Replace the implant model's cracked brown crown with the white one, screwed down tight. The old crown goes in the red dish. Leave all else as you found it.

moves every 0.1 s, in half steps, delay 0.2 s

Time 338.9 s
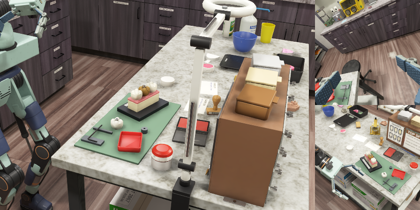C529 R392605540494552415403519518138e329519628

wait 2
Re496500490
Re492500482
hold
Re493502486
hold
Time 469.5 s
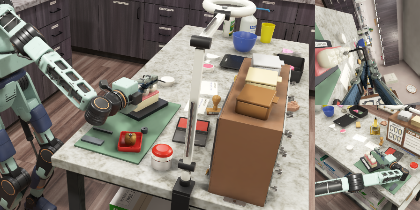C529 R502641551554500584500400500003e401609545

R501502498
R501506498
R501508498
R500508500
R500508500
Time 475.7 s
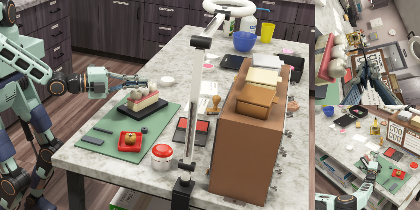C529 R493640548598500519500400500003e355586532

Re564438528
Re563442532
Re561448535
R502498501e562452538
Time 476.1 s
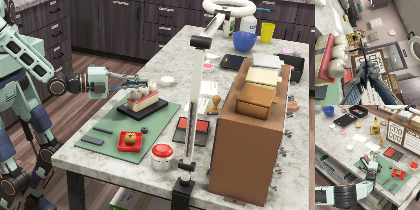C529 R493641548598500519500400500003e367574538

R501498503e564460539
R501498503500500500500e562466540
Re541480527
hold
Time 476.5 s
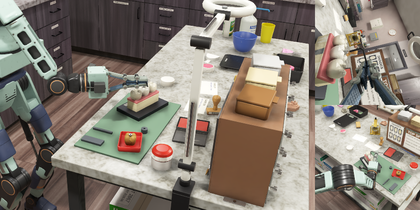C529 R493641548598500519500400500003e380565546

hold
R500500500
hold
R500496500
R500482500
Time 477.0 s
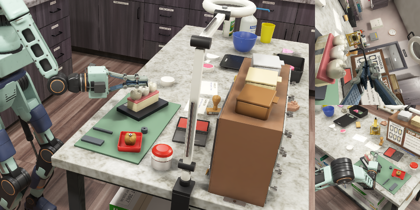C529 R493640548598500519500400500003e382564547

R498468499495500502500
R487470488472498510500
R476480475444496521500
R465492469426490529500
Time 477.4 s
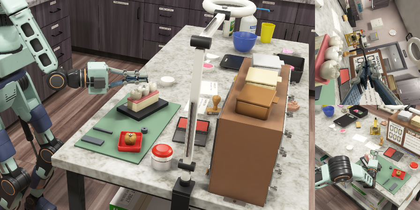C529 R493636547598502519501400504003e381561549

R462500465419484534500
R461504463417476536500
R462504461419470536500
R462506461423464536500
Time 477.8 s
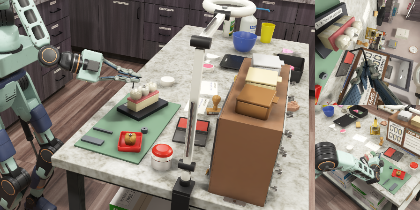C529 R484635540591537518518425563003e378542565

R461508463427460537500
R461514463429452536500
R463518464435446539500
R461526463441442541500
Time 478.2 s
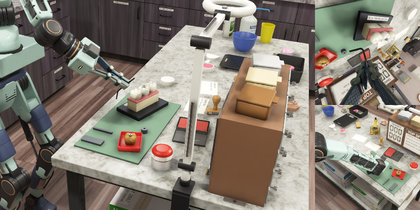C529 R476637531572568514504475597003e380536574

R460532465445438540500
R460540465451434541500
R460548465459430544500
R460556467464426546500
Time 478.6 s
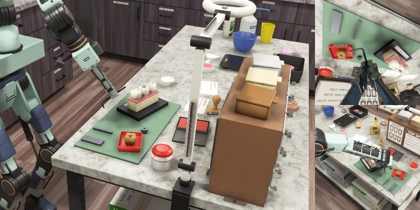C529 R468642524548587509467508594003e385537577

R460562467471426545500
R463562468478430543500
R468558472485440537500
R480550486493462523500
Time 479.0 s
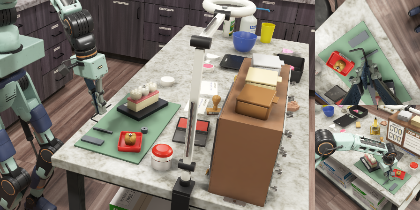C529 R460654516514599503420510559003e396545574

R491542494496484509500
R498524499
R499508502
hold
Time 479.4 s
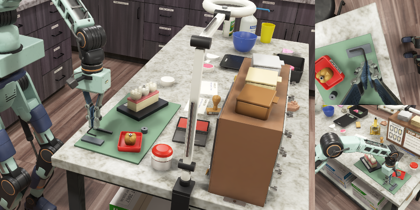C529 R456664513499600499407500537003e403554571

hold
R504514501
R506526502
R504526500e513514499
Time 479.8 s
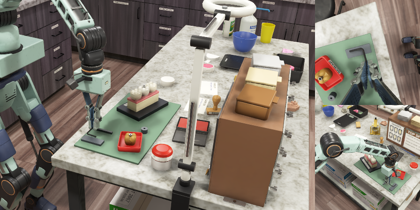C529 R456664513500600499407500538003e403554571

R502516501
R500506500
hold
hold
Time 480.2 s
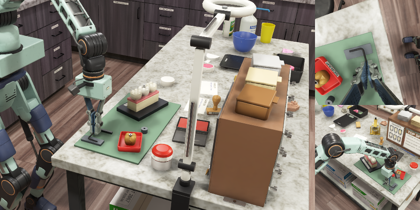C529 R457669513500600499407500538003e405556571

R500502500502500501510
hold
hold
hold
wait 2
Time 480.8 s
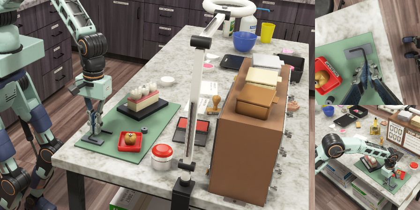C529 R457669513499600499407500538003e405556571

R500500500
hold
R500496500500500500504
R500482500
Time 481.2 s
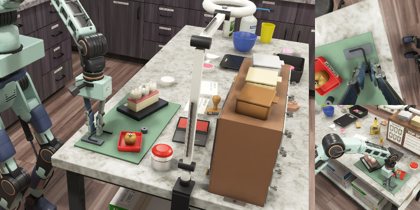C529 R457669513499600500407500538016e405556570

R499464502
R496440505497500497500
R492422510494500493515
R477414525484500485500
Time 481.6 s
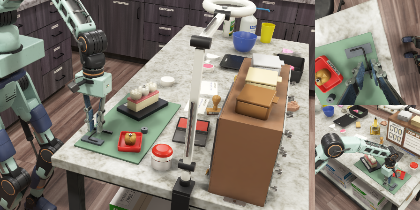C529 R457665513499600500407500538020e404555571

R462416541477500478520
R455422547475500477500
R460434540478500478509
R471454529484500485500
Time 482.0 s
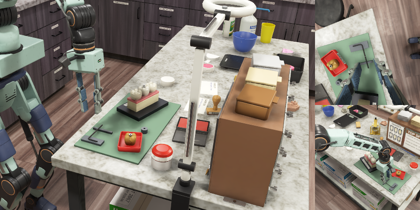C529 R451646520513598486409517537045e387532588

R482470519489500489500
R492484510
R497496503
hold
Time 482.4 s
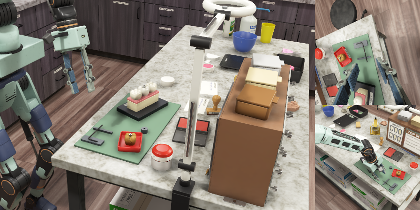C529 R445637525524594475411531534050e377525597

hold
hold
hold
hold
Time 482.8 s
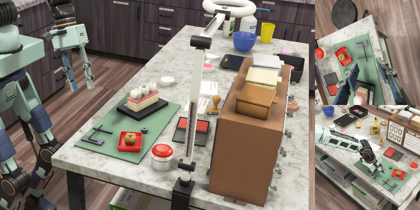C529 R445636525524594475411531534050e376525597

hold
hold
hold
hold
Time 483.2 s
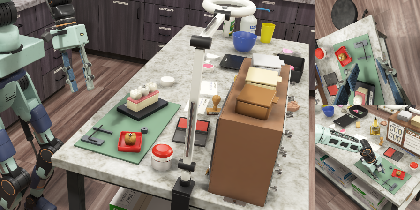C529 R445636525524594476411531534050e376525597

hold
hold
hold
hold
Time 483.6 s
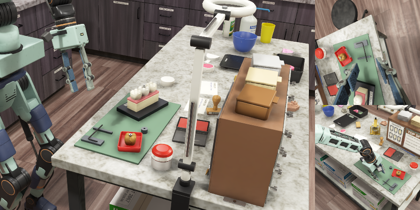C529 R445636525524594476411531534050e376525597

done
